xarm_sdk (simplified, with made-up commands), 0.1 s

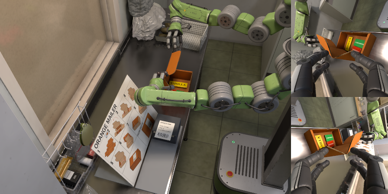R 598 -146 996, -15 85 -51, 25 53 81, 55, tips 19 -36 146, 18 35 146, -18 36 146, -18 -36 147. L 590 118 996, -10 -86 -50, -28 51 -81, 56, tips 18 36 147, 18 -35 147, -18 -35 147, -18 36 147. Base. Camera 350 1057 1998, 23 -62 -75, -96 -29 -5
right.set_servo_cartesian([598.5, -146.0, 995.6, 121.9, -16.7, 179.9])
right.set_gripper_position(370)
right.move_thumb(18.7, -35.5, 146.4)
right.move_index(18.4, 35.4, 146.1)
right.move_middle(-18.4, 35.8, 146.4)
right.move_ring(-18.4, -35.5, 146.6)
left.set_servo_cartesian([590.3, 117.7, 996.0, -121.7, -16.9, -176.6])
left.set_gripper_position(374)
left.move_thumb(18.4, 36.2, 146.6)
left.move_index(18.4, -35.3, 146.9)
left.move_middle(-18.4, -35.4, 146.8)
left.move_ring(-18.4, 36.0, 146.6)
base.move(0.0, 0.0, 0.0)

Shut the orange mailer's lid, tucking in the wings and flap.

right.set_servo_cartesian([600.3, -145.4, 994.1, 122.0, -16.9, 179.9])
right.set_gripper_position(372)
right.move_thumb(18.7, -35.4, 146.0)
right.move_index(18.4, 35.7, 146.1)
right.move_middle(-18.4, 36.1, 146.4)
right.move_ring(-18.4, -35.8, 146.6)
left.set_servo_cartesian([592.1, 117.7, 995.0, -121.8, -17.1, -176.4])
left.set_gripper_position(379)
left.move_thumb(18.4, 36.3, 146.3)
left.move_index(18.4, -35.7, 146.9)
left.move_middle(-18.4, -35.8, 146.9)
left.move_ring(-18.4, 36.4, 146.9)
base.move(0.2, 0.1, 0.0)
